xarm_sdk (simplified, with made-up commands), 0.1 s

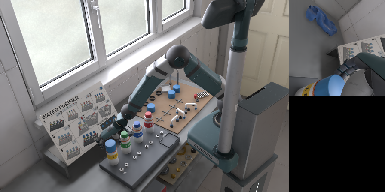R 413 460 164, 14 -6 -99, 45 89 0, 73, tips 13 0 124, 21 88 126, 4 89 125. Base. Camera -540 889 1166, 67 -47 -57, -61 -79 -6
arm.set_servo_cartesian([412.8, 460.2, 163.7, 179.7, 8.6, 152.9])
arm.set_gripper_position(646)
arm.move_thumb(13.4, 0.4, 124.0)
arm.move_index(21.1, 88.2, 125.8)
arm.move_middle(3.7, 88.6, 124.9)
base.move(0.0, 0.0, 0.0)

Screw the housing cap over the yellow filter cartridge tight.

arm.set_servo_cartesian([413.4, 459.8, 163.6, 179.9, 8.3, 152.9])
arm.set_gripper_position(609)
arm.move_thumb(15.0, 4.0, 124.3)
base.move(0.1, 0.0, 0.0)
